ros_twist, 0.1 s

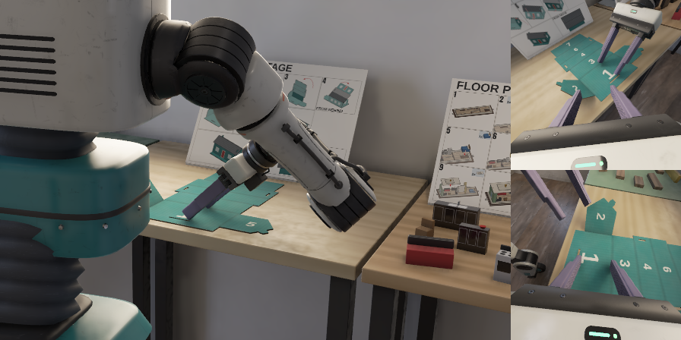R 516 -80 20, 14 70 -70, 98 -19 0, 70. L 469 50 72, 51 -53 -68, -74 -68 -2, 70. Base. Camera -832 -496 501, 94 21 -27, 23 -97 4

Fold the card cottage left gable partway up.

right_twist: {linear: {x: 0.000, y: 0.000, z: 0.000}, angular: {x: 0.00, y: 0.00, z: 0.00}}
right_gripper: {position: 0.070}
left_twist: {linear: {x: -0.013, y: 0.041, z: -0.056}, angular: {x: -0.37, y: -0.39, z: 1.00}}
left_gripper: {position: 0.070}
cmd_vel: {linear: {x: 0.000, y: 0.000}, angular: {z: 0.00}}
